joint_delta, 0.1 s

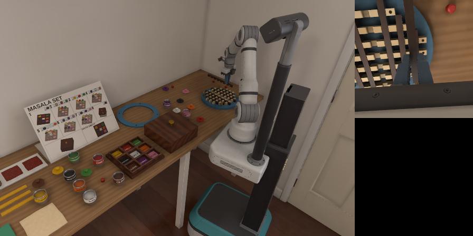R joints 55 28 103 -5 45 -38, 359 -449 973, -1 -8 -100, -24 -97 8, 11. Torso joints 509. Base. Camera -234 1210 1859, 42 -70 -58, -84 -54 5

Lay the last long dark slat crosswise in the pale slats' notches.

R506441607529473483489 B500500500
